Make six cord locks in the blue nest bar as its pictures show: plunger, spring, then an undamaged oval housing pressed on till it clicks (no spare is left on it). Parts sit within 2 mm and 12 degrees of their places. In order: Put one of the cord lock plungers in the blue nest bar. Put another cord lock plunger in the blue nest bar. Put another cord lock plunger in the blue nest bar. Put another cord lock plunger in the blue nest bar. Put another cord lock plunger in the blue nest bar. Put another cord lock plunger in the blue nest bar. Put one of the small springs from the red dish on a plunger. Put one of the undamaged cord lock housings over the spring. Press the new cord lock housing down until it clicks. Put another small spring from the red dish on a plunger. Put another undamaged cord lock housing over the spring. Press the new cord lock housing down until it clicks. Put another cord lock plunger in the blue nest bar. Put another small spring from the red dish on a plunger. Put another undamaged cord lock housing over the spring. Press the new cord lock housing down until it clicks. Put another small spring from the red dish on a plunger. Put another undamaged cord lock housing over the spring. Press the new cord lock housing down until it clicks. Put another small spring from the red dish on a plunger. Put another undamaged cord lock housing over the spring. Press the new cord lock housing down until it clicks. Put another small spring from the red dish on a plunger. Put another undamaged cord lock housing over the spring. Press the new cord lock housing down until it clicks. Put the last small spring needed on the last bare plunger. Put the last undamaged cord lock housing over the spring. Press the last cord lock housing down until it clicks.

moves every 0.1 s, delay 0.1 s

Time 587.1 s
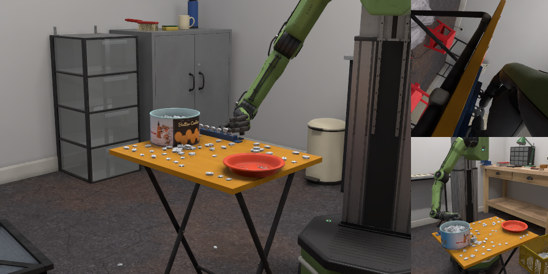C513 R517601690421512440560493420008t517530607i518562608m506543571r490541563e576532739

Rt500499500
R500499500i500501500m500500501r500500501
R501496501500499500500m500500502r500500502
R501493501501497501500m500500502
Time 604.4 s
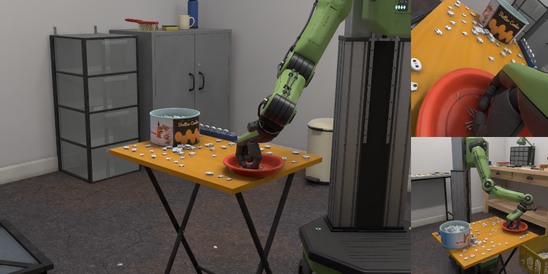C513 R530610603498600504451496587000t518537606i518557607m506543574r490540566e569546647

Rt500499501
hold
hold
Rt499498502i500501501
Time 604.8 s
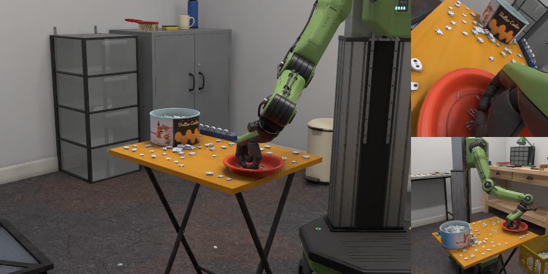C513 R530610603498600504451496587000t518537606i518557607m506543574r490540566e568547647

Rt500503501i501496501
hold
Rt500504500i500495500
Rt500503500i500497500
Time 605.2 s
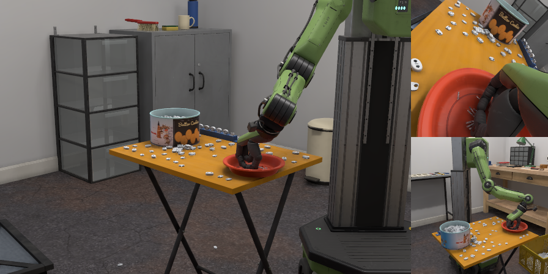C513 R530610603498600504451496587000t518540606i519554608m506543574r490540566e568547647

Rt500499500i500499500
Rt500501499i500498499m500500498r500500498
Rm500500497r500500497
R500503501t500502499i500498499m500500497r500500497
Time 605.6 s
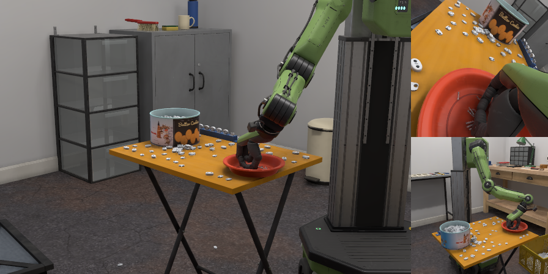C513 R530610603498600504451496587000t518540606i519553607m506543573r490540565e568547647

Rm500500497r500500497
R500502501
Rm500500497r500500497
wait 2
R500500501m500501498r500501499
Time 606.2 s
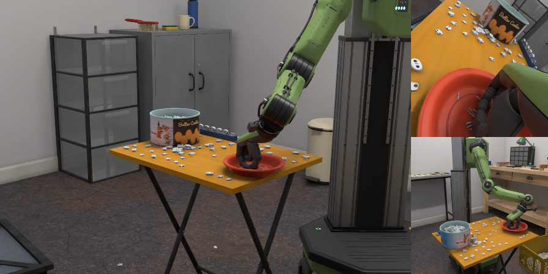C513 R530610603497600504451495587000t518540606i519553607m507543568r490540560e568547647

R500495501e500493500
R500487501e501484499
R501478500e500478499
R501473500e499477501
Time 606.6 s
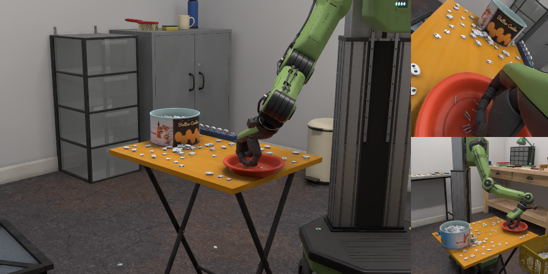C513 R530606604498600504451495587000t518540606i519553607m507545566r490541559e568544647

R500471500r500501500e498477501
R499474501e499477501
R500477501e500478500
R501478500e500478499
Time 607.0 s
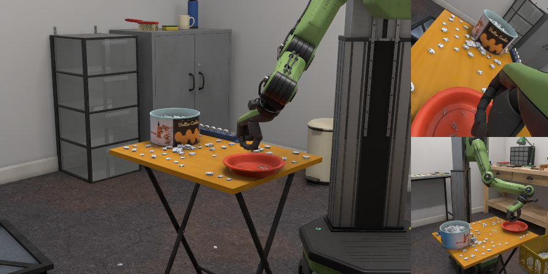C513 R530594604497600504451495587000t518540606i519553607m507545566r490542559e568534647

R501477500e500478500
R500478500e500478500
R500481500e501478499
R500488500e501482498
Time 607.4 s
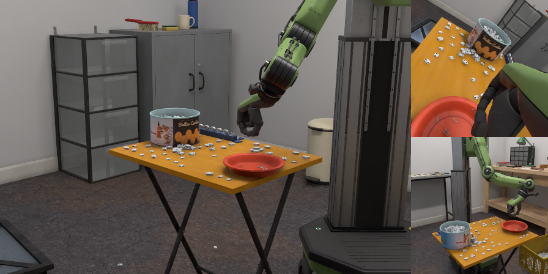C513 R530585604497600504451495587000t518540606i519553607m507545566r490542559e568524647

hold
hold
hold
hold
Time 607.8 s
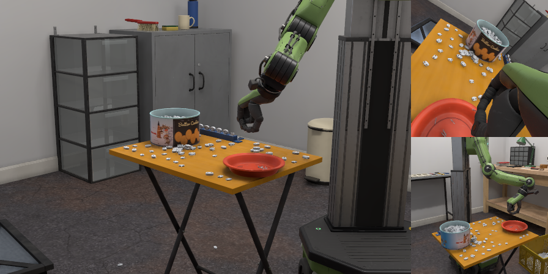C513 R530583604498600504451495587000t518540606i519553607m507545566r490542559e569520647

hold
R500499501 B500500499
B500500490
B500500475
R499500501 B500500458
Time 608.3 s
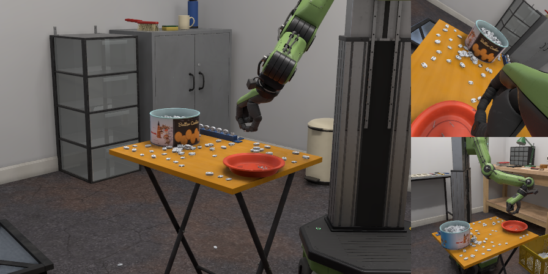C513 R528583606498600504453495588000t518540606i519553607m507545566r490542559e568520648

B500500445
R499500501 B500500435
B500500429
B500500427
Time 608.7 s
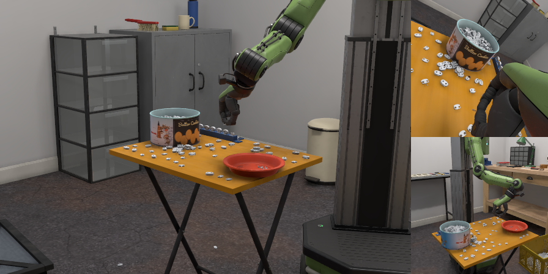C513 R515583629498600505468495595000t518540606i519553607m507545566r490542559e562520661

B500500430
B500500436
B500500446
B500500459
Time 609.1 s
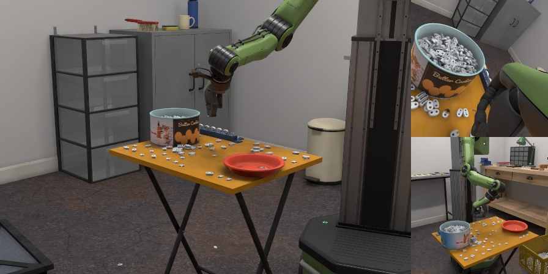C513 R505583658499600505487495599000t518540606i519553607m507545566r490542559e557520681

B500500475
R501499499 B500500490
R501499498
hold
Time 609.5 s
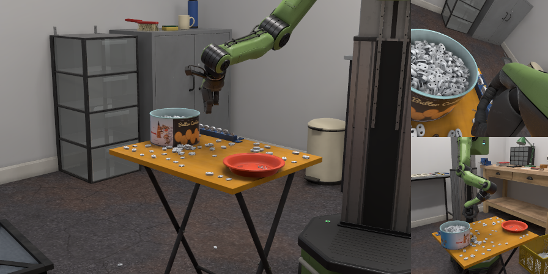C513 R503583667500600505494495600000t518540606i519553607m507545566r490542559e556520689

hold
R500500501
hold
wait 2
R499500500500497500500
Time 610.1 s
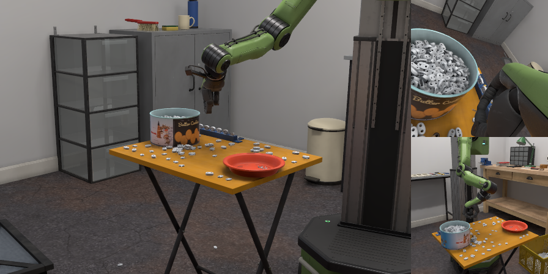C513 R503583666500600505494495600000t518540606i519553607m507545566r490542559e556520689

R498500500499494499500
R497500499498491499500
R497499498497488499500
R496498497497485499500
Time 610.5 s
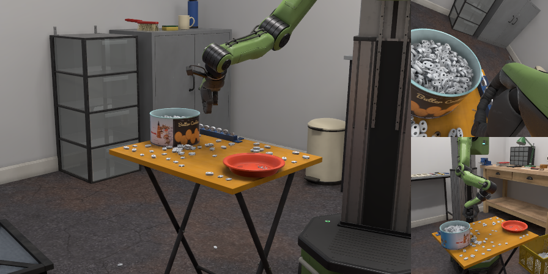C513 R502583666500600503486497599000t518540606i519553607m507545566r490542559e557520691

R495498497497483499500
R495498496497482499500
R495499496498481499500
R495499495498481499500
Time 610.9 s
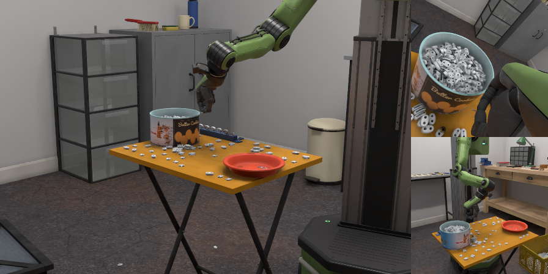C513 R500582665502600499463501593000t518540606i519553607m507545566r490542559e557521697

R496499495498481500500
R496499495498481500500
R496499495499481500500
R496500495499482501500
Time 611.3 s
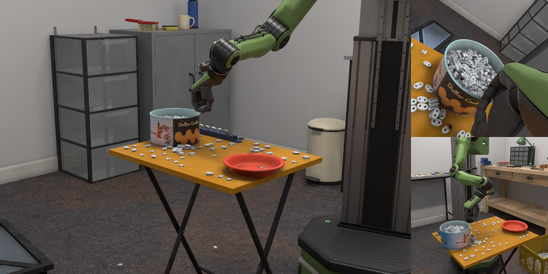C513 R498582663503600497438504578000t518540606i519553607m507545566r490542559e558521703

R497501495499482501500
R497501495499481501500
R497501495500481501500
R497501495500481502500
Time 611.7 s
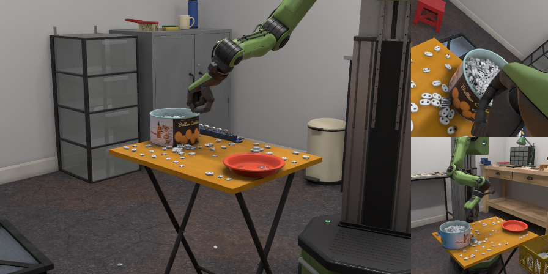C513 R496582661503600497419504558000t518540606i519553607m507545566r490542559e559521708

R497502495500481502500
R498503496501481502500
R498502496501482502500
R498502496501482503500
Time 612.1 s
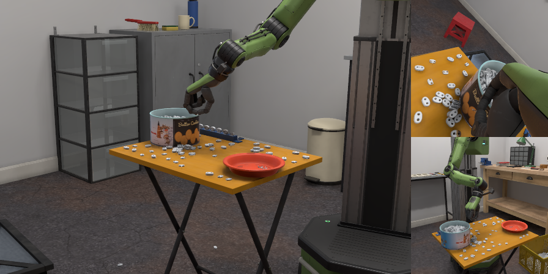C513 R495583659501600499406501533000t518540606i519553607m507545566r490542559e560521713

R498503495501482503500
R499504496501481503500
R499504496501481504500
R500504497501482504500
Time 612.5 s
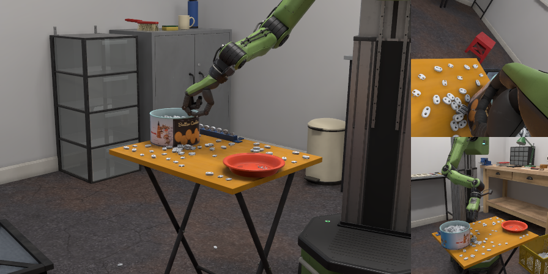C513 R494584657497600500400497507000t518540606i519553607m507545566r490542559e560520717

R500503497501482504500
R501504497501482504500
R500504497501482505500
R501505498502483505500
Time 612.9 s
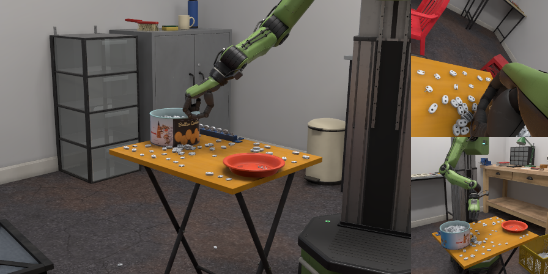C513 R494585656491600501403491480000t518540606i519553607m507545566r490542559e561519722

R501504498502483505500
R501505499501483505500
R501505500501484506500
R502505500501484506500
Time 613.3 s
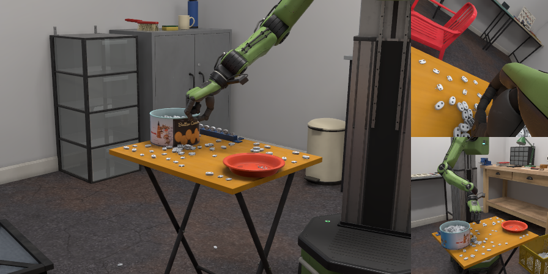C513 R493587655483599500412485455000t518540606i519553607m507545566r490542559e562518725

R503505500501484506500
R503505501502485506500
R503506502502485507500
R503506502501485507500
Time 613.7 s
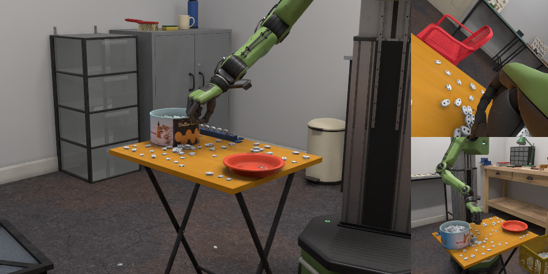C513 R494590655475597498426479436000t518540606i519553607m507545566r490542559e562518728

R503505502501486507500
R504505503501486507500
R504505503501486508500
R504505504501486508500
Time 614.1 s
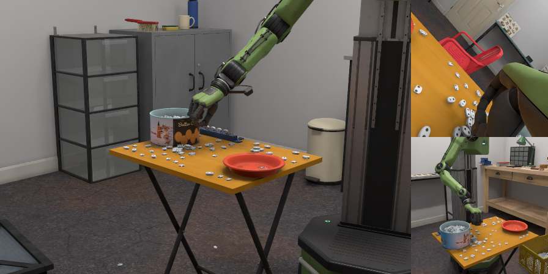C513 R495592656466594493444474421000t518540606i519553607m507545566r490542559e563517730

R505505504501487508500
R506505505501487508500
R506504505500487509500
R506504506500487509500
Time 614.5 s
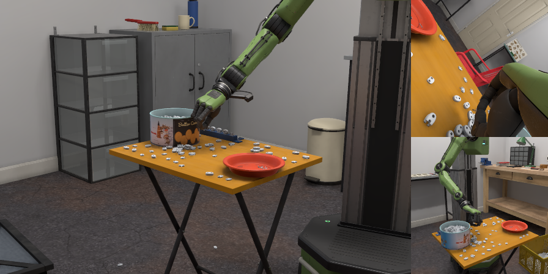C513 R497594658456589487465470411000t518540606i519553607m507545566r490542559e565517732

R506504507501488509500
R506503507501488510500
R507503507500488510500
R508503508500489510500
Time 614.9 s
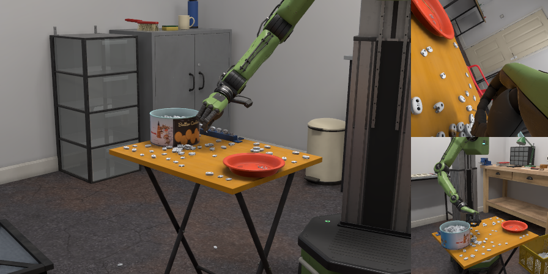C513 R499595660447582479486467407000t518540606i519553607m507545566r490542559e566518733

R508503508500489511500
R508502509500489511500
R509502510500489512500
R509501510500490512500
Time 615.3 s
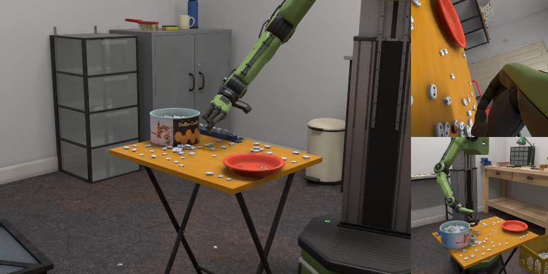C513 R502596663439573469507467406000t518540606i519553607m507545566r490542559e568518734

R510501510499490512500
R510500510499491512500
R510500511499491512500
R510499511499491513500
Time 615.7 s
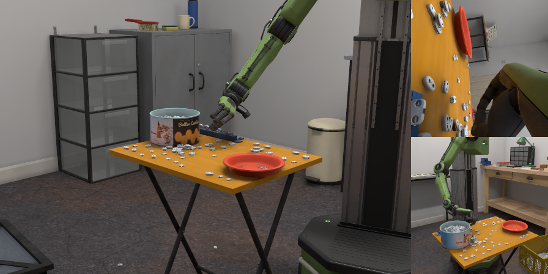C513 R505596667432561460527469409000t518540606i519553607m507545566r490542559e570519735

R511499512499492513500
R512498512499492513500
R512497512499493513500
R512497512499493514500
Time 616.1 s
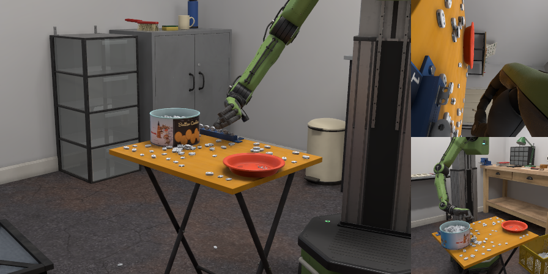C513 R510595672427547450543475413000t518540606i519553607m507545566r490542559e572519737

R512497513498494514500
R512496513498494514500
R512495513498494513500
R513494514498495513500
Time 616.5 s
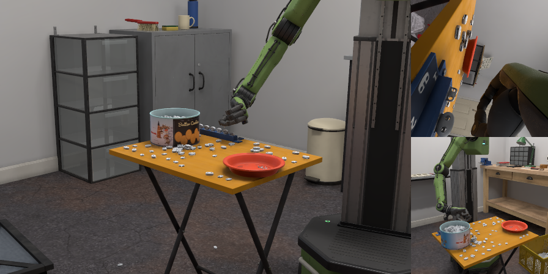C513 R515593676424530443555483418000t518540606i519553607m507545566r490542559e575520738

R513494513498495514500
R512494512498496513500
R510495511498497511500
R507496508499498508500
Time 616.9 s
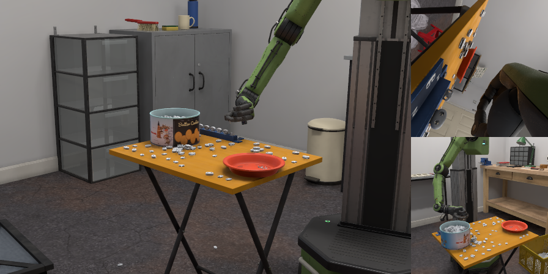C513 R520590682424514437563493423000t518540606i519553607m507545566r490542559e577520739

R505497505499499505500
R503498503499499503500
hold
hold
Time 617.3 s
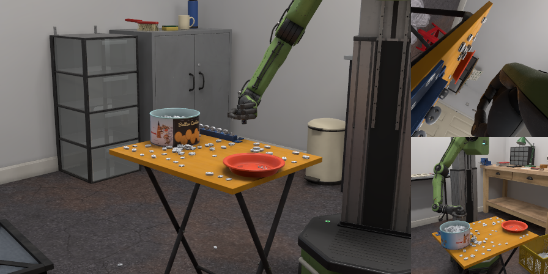C513 R523588684425506435565498424000t518540606i519553607m507545566r490542559e578520739

hold
R500503499
R500509499e500509500
R500516500e500516500
R500519500e500519500
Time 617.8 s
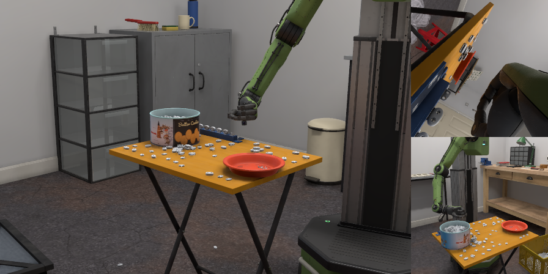C513 R523590684425506435565498424000t518540606i519553607m507545566r490542559e578522739

R500516500e500516500
R500508500
R500502500
hold
